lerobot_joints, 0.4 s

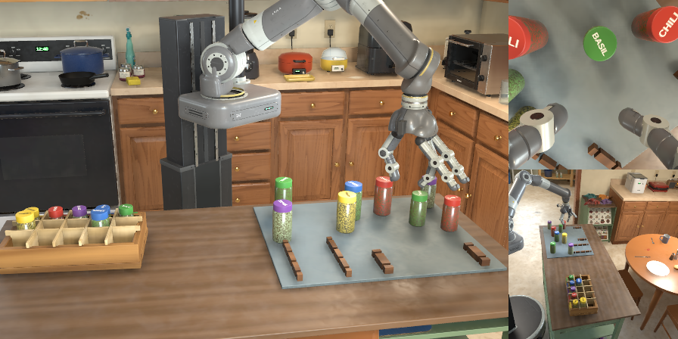R joints -32 51 -44 81 18 72 -46, 705 57 161, 3 0 -100, 99 13 3, 49, tips 0 -37 176, 30 124 157, 0 35 178, -30 125 157. Torso joints 885. Base. Camera 1414 -1100 660, -69 63 -35, 67 74 0
{"j1.pos": -32.5, "j2.pos": 51.3, "j3.pos": -43.9, "j4.pos": 81.4, "j5.pos": 18.1, "j6.pos": 71.5, "j7.pos": -45.6, "grip.pos": 32, "thumb_x.pos": 0.0, "thumb_y.pos": -37.1, "thumb_z.pos": 175.5, "index_x.pos": 30.3, "index_y.pos": 124.4, "index_z.pos": 156.9, "middle_x.pos": 0.0, "middle_y.pos": 35.3, "middle_z.pos": 178.0, "ring_x.pos": -30.3, "ring_y.pos": 125.0, "ring_z.pos": 156.6, "t1.pos": 885.3, "forward.pos": 0.0, "left.pos": 0.0, "turn_left.pos": 0.0}

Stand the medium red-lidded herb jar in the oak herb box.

{"j1.pos": -31.5, "j2.pos": 60.9, "j3.pos": -41.8, "j4.pos": 61.6, "j5.pos": 15.8, "j6.pos": 80.2, "j7.pos": -37.7, "grip.pos": 32, "thumb_x.pos": 0.0, "thumb_y.pos": -37.2, "thumb_z.pos": 175.5, "index_x.pos": 30.3, "index_y.pos": 124.5, "index_z.pos": 156.8, "middle_x.pos": 0.0, "middle_y.pos": 34.9, "middle_z.pos": 177.9, "ring_x.pos": -30.3, "ring_y.pos": 124.9, "ring_z.pos": 156.7, "t1.pos": 885.6, "forward.pos": -0.1, "left.pos": 0.0, "turn_left.pos": 0.0}
